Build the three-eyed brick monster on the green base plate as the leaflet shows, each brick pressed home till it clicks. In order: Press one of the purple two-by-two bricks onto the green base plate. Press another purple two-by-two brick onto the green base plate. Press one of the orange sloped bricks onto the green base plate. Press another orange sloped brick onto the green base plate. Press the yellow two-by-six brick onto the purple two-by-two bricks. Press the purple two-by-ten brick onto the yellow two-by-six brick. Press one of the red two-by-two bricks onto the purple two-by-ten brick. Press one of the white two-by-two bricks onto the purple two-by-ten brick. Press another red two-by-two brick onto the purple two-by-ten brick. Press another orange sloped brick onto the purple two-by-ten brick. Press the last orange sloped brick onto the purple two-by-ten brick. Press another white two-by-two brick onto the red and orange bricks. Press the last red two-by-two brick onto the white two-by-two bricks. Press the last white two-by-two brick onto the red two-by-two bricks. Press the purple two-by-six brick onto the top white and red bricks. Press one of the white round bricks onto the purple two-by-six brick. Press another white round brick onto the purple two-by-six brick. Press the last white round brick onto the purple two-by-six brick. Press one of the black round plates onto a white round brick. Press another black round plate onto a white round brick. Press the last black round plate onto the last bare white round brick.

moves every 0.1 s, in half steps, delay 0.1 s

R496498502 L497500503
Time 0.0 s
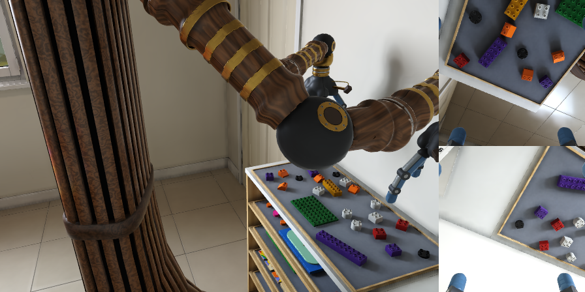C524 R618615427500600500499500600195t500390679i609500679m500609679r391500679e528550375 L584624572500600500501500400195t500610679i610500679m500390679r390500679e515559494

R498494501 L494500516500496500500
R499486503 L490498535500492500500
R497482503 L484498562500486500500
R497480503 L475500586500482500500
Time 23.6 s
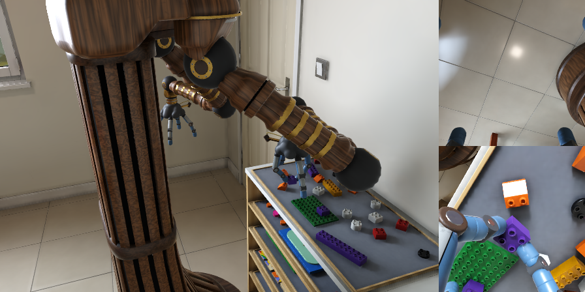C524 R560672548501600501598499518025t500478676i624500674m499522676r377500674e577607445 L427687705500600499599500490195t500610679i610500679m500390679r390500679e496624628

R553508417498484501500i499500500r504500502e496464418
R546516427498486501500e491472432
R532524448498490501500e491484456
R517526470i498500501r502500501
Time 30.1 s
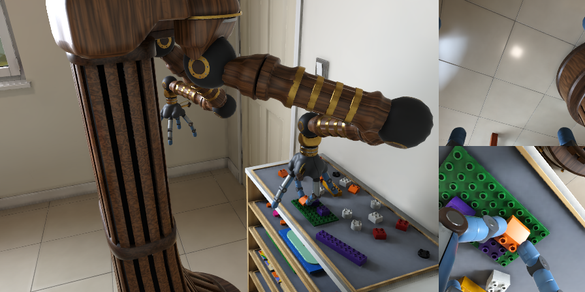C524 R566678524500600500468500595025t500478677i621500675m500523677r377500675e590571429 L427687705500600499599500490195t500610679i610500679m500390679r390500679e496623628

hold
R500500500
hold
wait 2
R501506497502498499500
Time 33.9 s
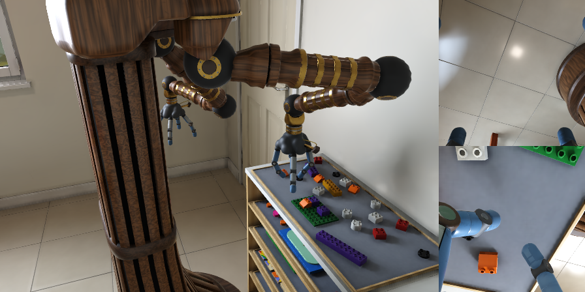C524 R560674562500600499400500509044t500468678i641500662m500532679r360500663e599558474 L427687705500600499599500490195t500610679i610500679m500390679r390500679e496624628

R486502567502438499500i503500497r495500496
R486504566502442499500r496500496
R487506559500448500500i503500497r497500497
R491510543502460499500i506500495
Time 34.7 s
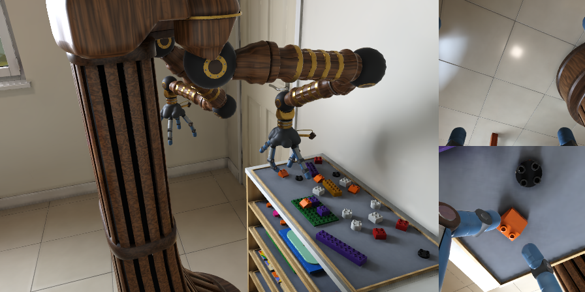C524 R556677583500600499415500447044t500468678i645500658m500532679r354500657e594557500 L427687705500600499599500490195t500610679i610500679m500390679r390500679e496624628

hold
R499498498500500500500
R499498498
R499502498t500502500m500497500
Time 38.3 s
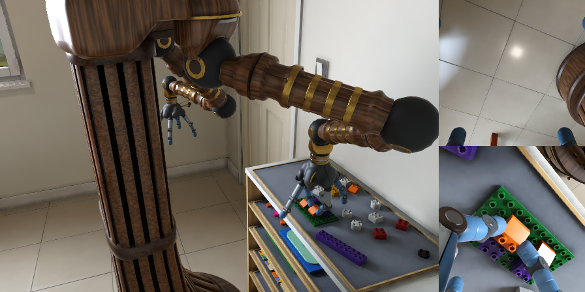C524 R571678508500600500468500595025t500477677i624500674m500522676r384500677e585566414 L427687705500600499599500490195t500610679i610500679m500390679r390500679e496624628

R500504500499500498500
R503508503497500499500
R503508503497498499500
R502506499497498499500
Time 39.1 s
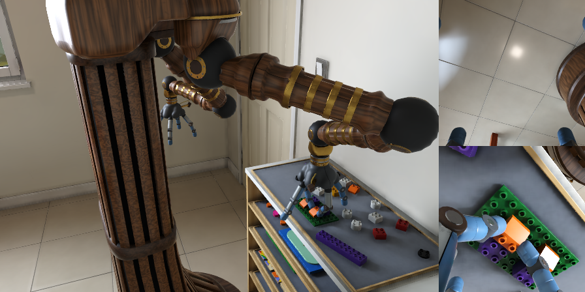C524 R572680509500600498467502595025t500477677i624500674m500522676r384500677e586567417 L427687705500600499599500490195t500610679i610500679m500390679r390500679e496624628

R499506498
R499508498
R499508498
R499508498
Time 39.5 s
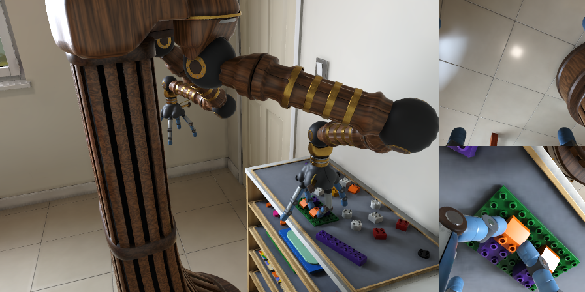C524 R572681509500600498467502595025t500478676i624500674m500522676r384500677e586567417 L427687705500600499599500490195t500610679i610500679m500390679r390500679e496623628

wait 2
R499504498t500512494i503500498m500483491
R499502498t500500501i501500500m500499500
R499500498t500499500m500501500
Rt500499500m500501500
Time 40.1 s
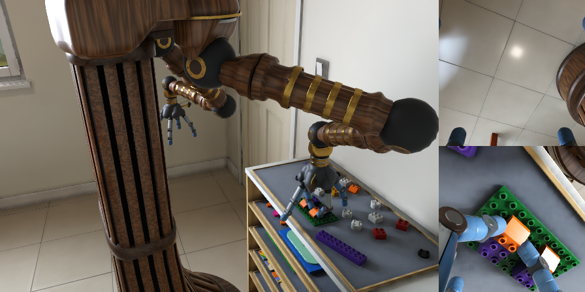C524 R572681509500600498467502595027t500476677i623500675m500523677r384500677e586567417 L427687705500600499599500490195t500610679i610500679m500390679r390500679e496624628

Rt500498499m500501500
R499496498t500497500m500503500r498500499
R499484498t500496500i503500498m500504500r494500498
R499472498t500498500m500503500
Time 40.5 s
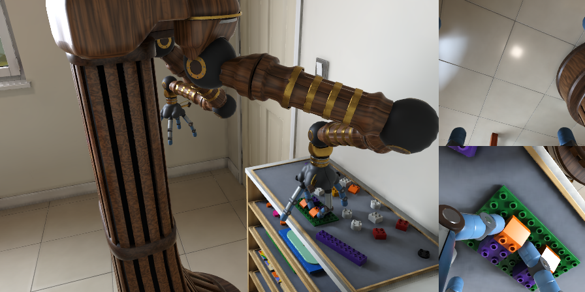C524 R572681509500600498467502595031t500474677i624500674m500525677r384500676e586567417 L427687705500600499599500490195t500610679i610500679m500390679r390500679e496624628

R504470500503500501500t500498501i511500493m500503501r486500493
R510476502504502500500t500497501i514500490m500503501r483500490
R507486501i515500489m500504501r484500489
Rt500497501m500503501r487500490
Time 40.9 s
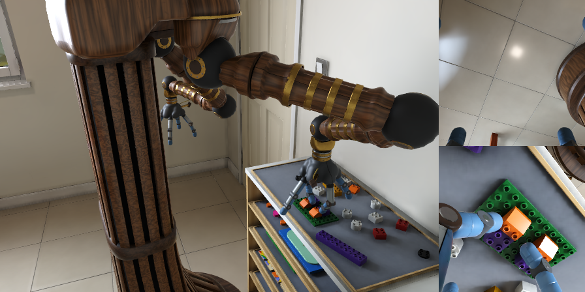C524 R573675509500600499468501595038t500471678i633500668m500529677r370500670e586564415 L427687705500600499599500490195t500610679i610500679m500390679r390500679e496624628

Ri507500494m500502501r490500492
Ri504500496
Ri503500497r496500496
hold
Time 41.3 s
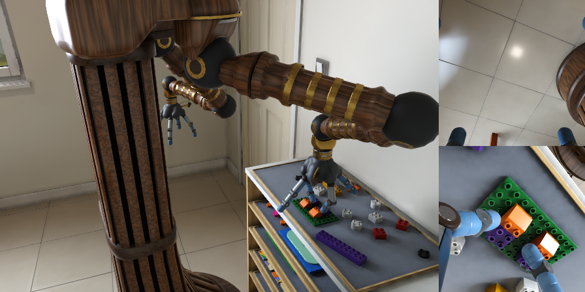C524 R574675509500600500468500595044t500468679i644500659m500532678r355500658e586563415 L427687705500600499599500490195t500610679i610500679m500390679r390500679e496624628

Rr499500499
R497498499i501500499r495500496
Rr495500496
hold
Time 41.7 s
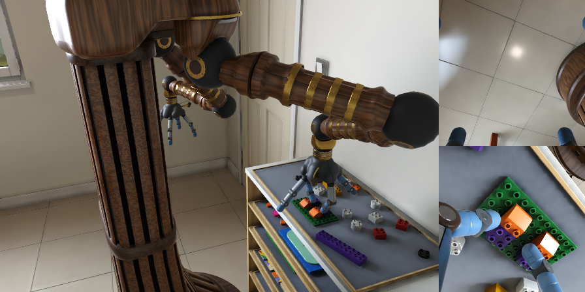C524 R574675509500600500468500595044t500468679i645500658m500532679r357500660e586563415 L427687705500600499599500490195t500610679i610500679m500390679r390500679e496624628

hold
Rt500505500m500496500
Rr499500499
Rt500505500m500496500
Rt500505500m500495500
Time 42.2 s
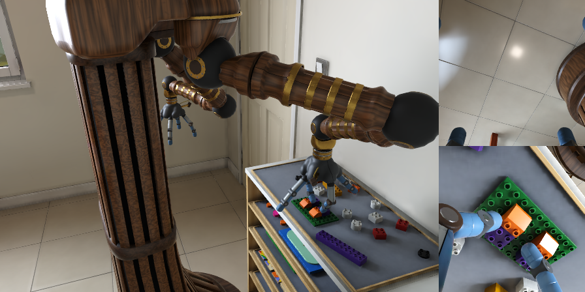C524 R574675509500600500468500595037t500472679i646500657m500529679r355500659e586563415 L427687705500600499599500490195t500610679i610500679m500390679r390500679e496624628

Rt500505500
Rt500505500m500495500
Rt500505500m500495500
Rt500505500m500495500
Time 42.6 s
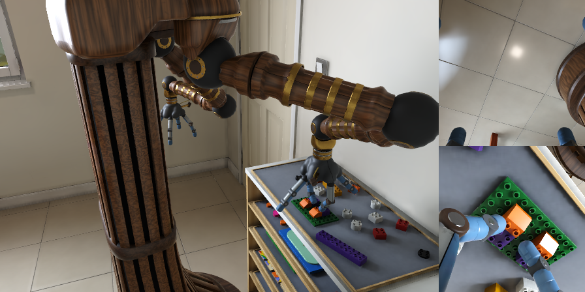C524 R574675509500600500468500595027t500478679i646500657m500524679r356500659e586563415 L427687705500600499599500490195t500610679i610500679m500390679r390500679e496624628

Rt500505500m500495500
Rt500505500m500495500
Rt500505500m500495500
Rt500505500m500495500
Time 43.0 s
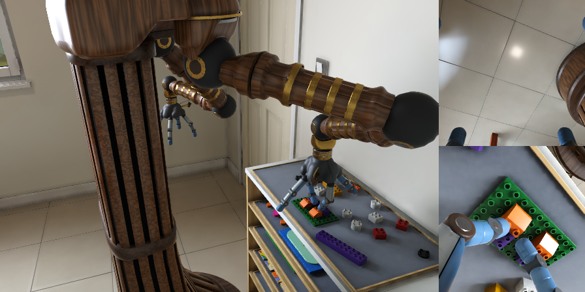C524 R574675509500600500468500595015t500484679i646500657m500519679r356500659e586563415 L427687705500600499599500490195t500610679i610500679m500390679r390500679e496624628

Rt500505500m500494500
Rt500505500m500494500
Rt500505500m500494500
Rt500505500m500494500
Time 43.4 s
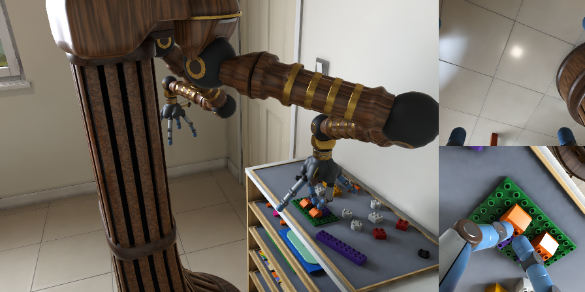C524 R574675509500600500468500595004t500489679i646500657m500513679r356500659e586563415 L427687705500600499599500490195t500610679i610500679m500390679r390500679e496624628

R497500499t500501499m500497499
R497504499t500508495i497500503m500487492r500500499
R499508498t500519489i493500506m500473482r503500503
R499512498t500522487i492500506m500470479r508500507
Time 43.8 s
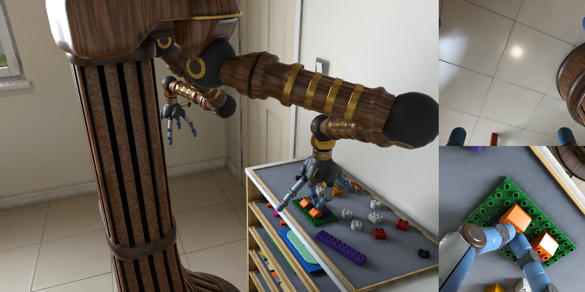C524 R574675509500600500468500595000t500493678i645500658m500508678r357500661e586564415 L427687705500600499599500490195t500610679i610500679m500390679r390500679e496624628

R499514498t500514492i492500506m500479487r511500509
R499518498t500514491i492500506m500478486r509500507
R499518498t500524483i492500505m500465473r507500505
R499518498t500528479i492500505m500461467
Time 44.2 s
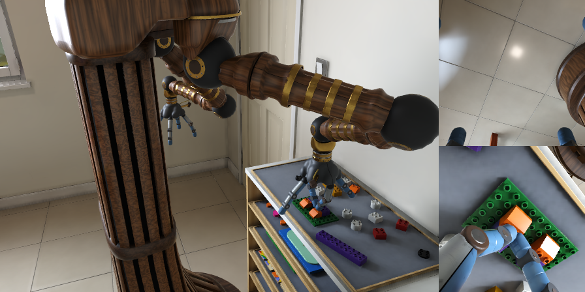C524 R574677509500600500468500595000t500495678i635500666m500508678r368500669e585565415 L427687705500600499599500490195t500610679i610500679m500390679r390500679e496623628

R499514498i492500505r502500501
R499508498i492500505r501500501
R498500496i492500505r502500501
R498490496i491500504r503500502
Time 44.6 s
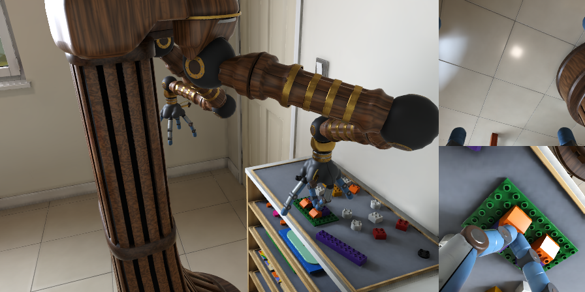C524 R574677510500600500468500595000t500495678i625500672m500507678r371500671e585565415 L427687705500600499599500490195t500610679i610500679m500390679r390500679e496624628

R499486498i492500504r502500501
Ri494500503r503500501
Rr502500501
Rr503500502
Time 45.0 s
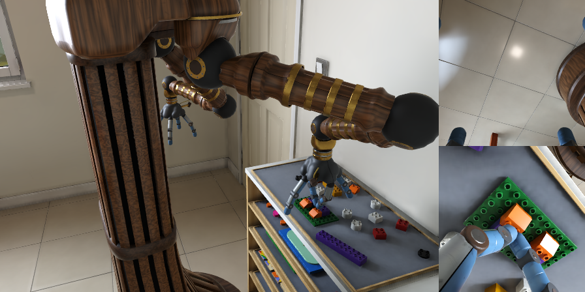C524 R574675509500600500468500595000t500495678i616500677m500508678r375500673e585564414 L427687705500600499599500490195t500610679i610500679m500390679r390500679e496624628

Rr505500502
R497498499t500523483i503500499m500466472r503500501
R497494499t500500496i515500492m500488488r491500494e503492503
R501482502500498500500t500482499i517500491m500516498r480500487e507482506
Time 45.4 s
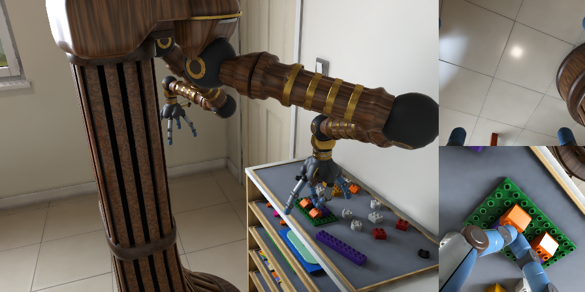C524 R574675509500600500468500595000t500495678i617500677m500508678r379500675e585564414 L427687705500600499599500490195t500610679i610500679m500390679r390500679e496624628

R503468507500492500500t500474501i526500482m500526501r480500486
R512470527500478500500t500479502i516500489m500526504r485500488
R526490554500458500500t500486502i513500490r491500493
R536504571500444500500
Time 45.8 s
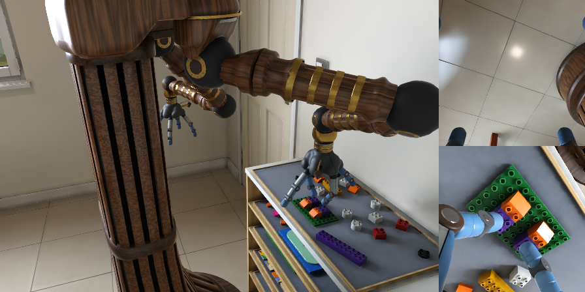C524 R577670516500600500452500587042t500470679i644500660m500532678r356500659e590558421 L427687704500600500599500490195t500610679i610500679m500390679r390500679e495623628

R539508577500440500500t500497500
R539508577500438500500e531484589
R538508575502440499500m500499500e526484587
R538506575502440499500
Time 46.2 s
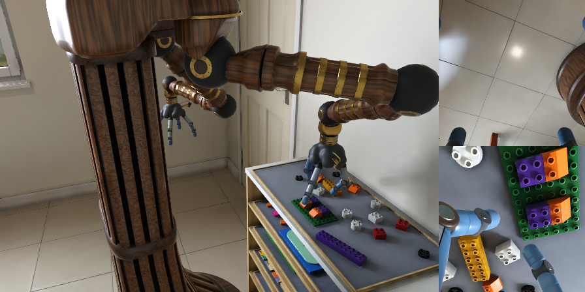C524 R585672531500600499420500560047t500467679i645500659m500534679r354500657e596555436 L427687705500600499599500490195t500610679i610500679m500390679r390500679e496623628

R539506572502440499500t500501500
R538508571502442499500
R534510566502446499500
R526514554502456499500
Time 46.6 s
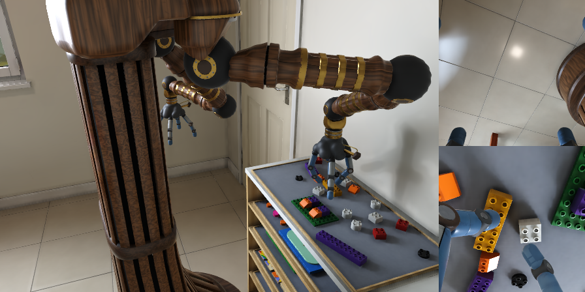C524 R594674550500600499401500514045t500468679i645500659m500533679r354500657e599555458 L427687705500600499599500490195t500610679i610500679m500390679r390500679e496623628

R518518536502470499500
R511514519502484499500e500508529
hold
R501500497501500497500
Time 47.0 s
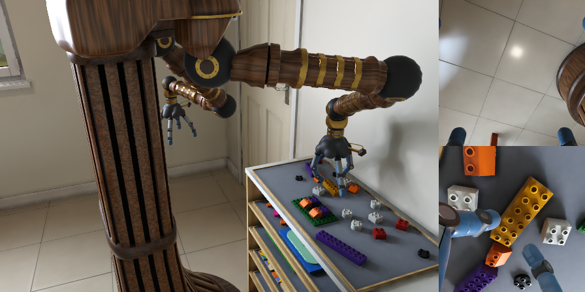C524 R597677556499600500400499499045t500468679i645500659m500533679r354500657e599556464 L427687705500600499599500490195t500610679i610500679m500390679r390500679e495623628

hold
hold
hold
R498520496t500502500m500497500
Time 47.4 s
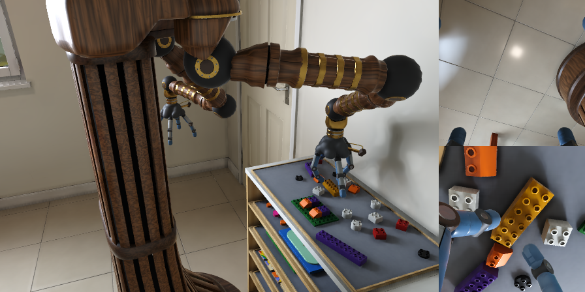C524 R597677555500600500400500499045t500468679i645500659m500533679r354500657e599556464 L427687705500600499599500490195t500610679i610500679m500390679r390500679e495623628

R500536496t500508500m500492500
R498528496t500507500m500494500
R498510496t500507497i499500500m500489495r502500502
Rt500501500i501500499m500498500r501500500
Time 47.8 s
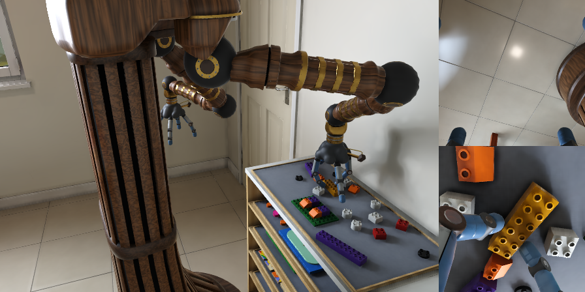C524 R597683555500600500400500499032t500475679i645500659m500527679r354500657e599560465 L427687705500600499599500490195t500610679i610500679m500390679r390500679e495623628

R499496498
R499496498t500510496i502500498m500486494r502500501
R498494496t500521488i498500502m500470481r503500502
R493476490500498500500t500527483i493500505m500462473r505500504
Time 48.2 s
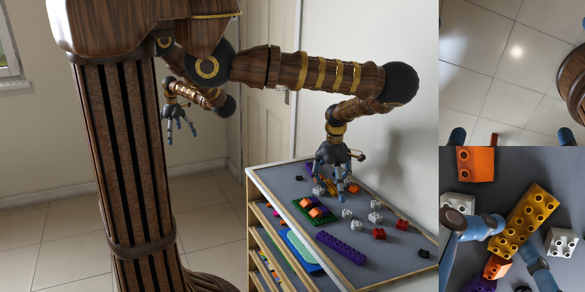C524 R597682555500600500400500499026t500477678i641500662m499523677r362500664e599560464 L427687705500600499599500490195t500610679i610500679m500390679r390500679e495623628

R486456478500496500500i492500506m501464475r505500504
R468450453500490500500i492500506r504500503e503458459
R450458428500484500500i492500505r503500502e501456443
R442472414501482502500i492500505r503500502e496466432
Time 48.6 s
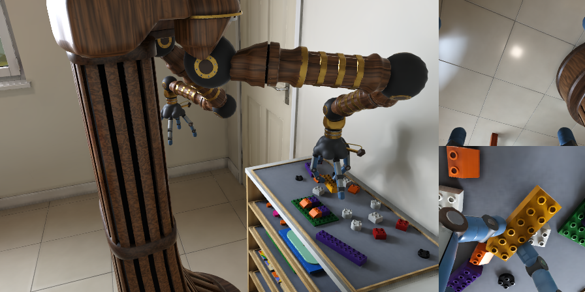C524 R593674548501600500400501493025t500478677i634500668m498522677r368500669e600553459 L427687705500600499599500490195t500610679i610500679m500390679r390500679e495623628

R440486411501482502500i493500504e492476433
R442496414498484501500i492500505m503465476r503500502
R447500421498484501500
R461510443499488503500
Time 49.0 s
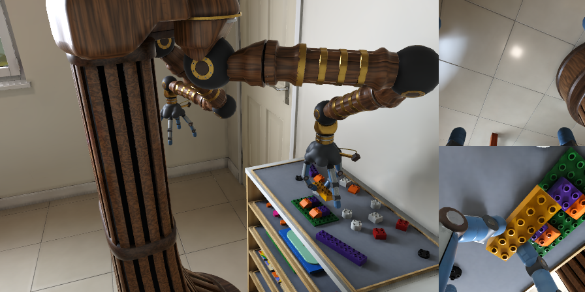C524 R578671527501600501402501479025t500478677i623500674m499522677r371500671e597546440 L427687705500600499599500490195t500610679i610500679m500390679r390500679e495624628

R477518464499494503500
R489512485
R496504495
hold
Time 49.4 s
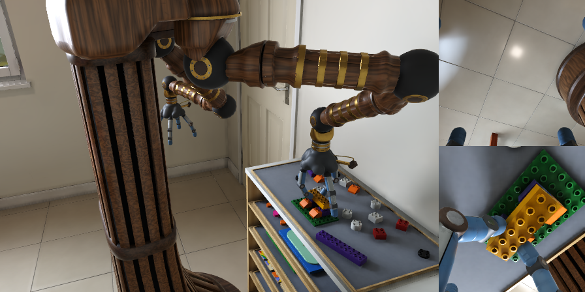C524 R575674523500600500403500476025t500478677i621500675m499522677r372500672e596548437 L427687705500600499599500490195t500610679i610500679m500390679r390500679e496624628

hold
R498502501497504497500
R499508503493506494500
R498508501494504496500
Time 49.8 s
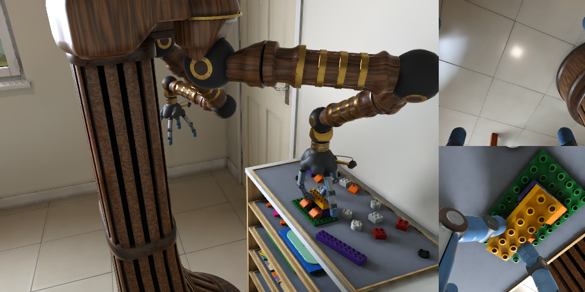C524 R575675523502600498402501478025t500478677i621500675m499522677r372500672e597549440 L427687705500600499599500490195t500610679i610500679m500390679r390500679e496624628

R497504499
hold
R498500496
R499502498
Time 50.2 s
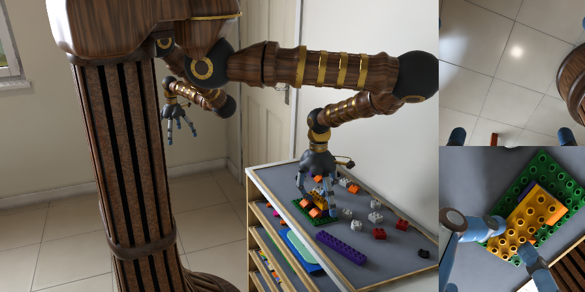C524 R575675523502600496402501479025t500478677i621500675m499522677r372500672e597549441 L427687705500600499599500490195t500610679i610500679m500390679r390500679e496624628

R499506498
R499508498
R499508498
hold
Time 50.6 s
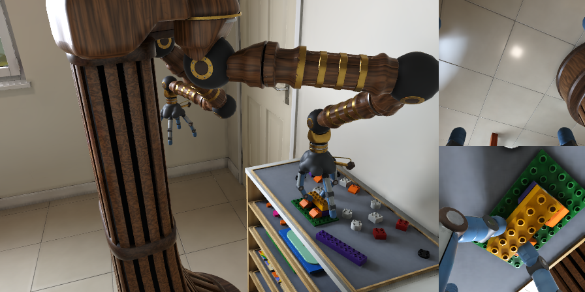C524 R575676523502600496402501479025t500478677i621500675m499522677r372500672e597550441 L427687705500600499599500490195t500610679i610500679m500390679r390500679e496624628

hold
R499504498t500519489m502473484
R499500498t500507497m501490496
R499500498t500499500m500500501
R499500498t500499500m500501500
Rt500498499m500501499
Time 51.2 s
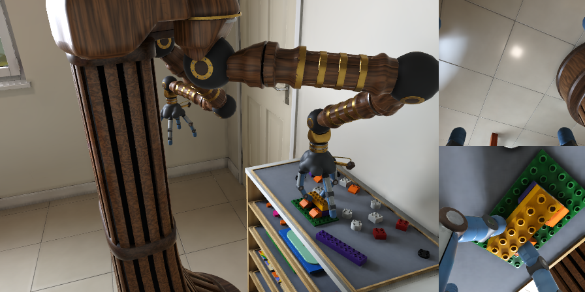C524 R575676523502600496402501479028t500476678i621500675m499524678r372500672e597550441 L427687705500600499599500490195t500610679i610500679m500390679r390500679e496624628

R499496498t500498500m500501499
R499484498t500496500m500503499
R498472496500498500500m500504500
R503470481503488503500t500498500m500503500
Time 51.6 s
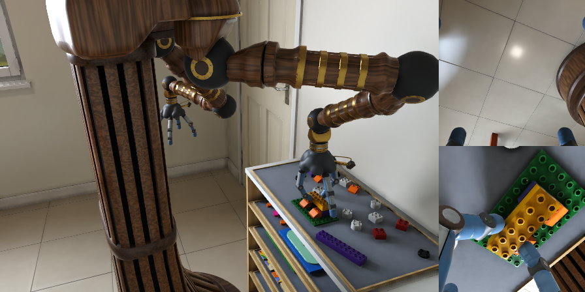C524 R576674523502600496402501479034t500473677i621500675m499526677r372500672e597547440 L427687705500600499599500490195t500610679i610500679m500390679r390500679e496624628

R508476470506478504500t500498501i512500492m500503501r491500494e491464460
R506486475506484504500t500497501i518500488m500503501r490500493e493472475
Rt500497501i519500487r492500494e499490492
Ri514500489m501503501r495500496
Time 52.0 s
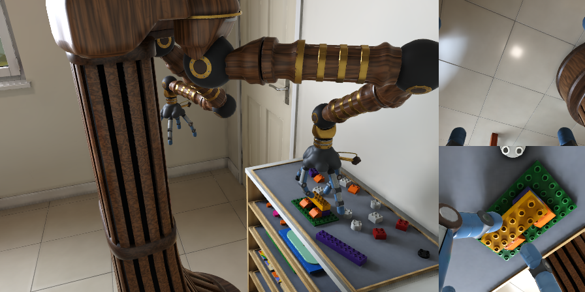C524 R577670519500600500405500468040t500470678i633500668m499530678r365500667e596542434 L427687705500600499599500490195t500610679i610500679m500390679r390500679e495624628

Rt500499501i509500493r494500495
Rr491500492
Rt500499500i503500497
Rt500505500i501500499m500496501
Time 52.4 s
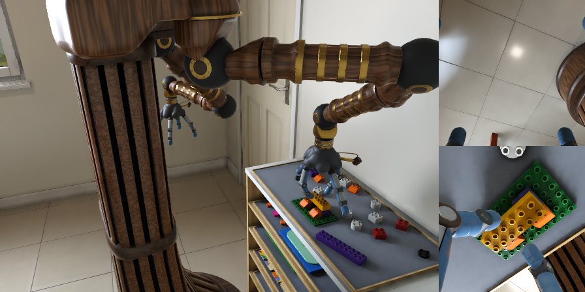C524 R577670519500600500405500468044t500468679i645500658m500532678r359500662e596542434 L427687705500600499599500490195t500610679i610500679m500390679r390500679e496624628

hold
R499500498t500505500m500495500r499500499
Rt500505500m500494500
Rt500505500m500494500
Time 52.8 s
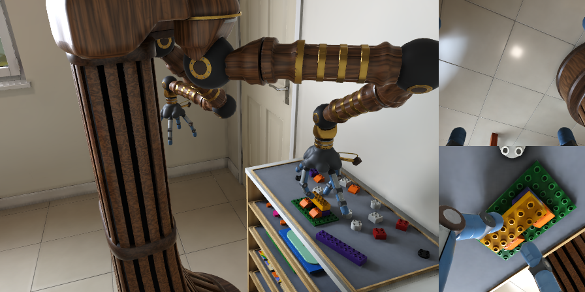C524 R577670519500600500405500468035t500473679i644500660m500528679r354500658e596542434 L427687705500600499599500490195t500610679i610500679m500390679r390500679e496624628

Rt500505500m500494500
Rt500505500m500494500
Rt500505500m500494499
Rt500505500m500494500
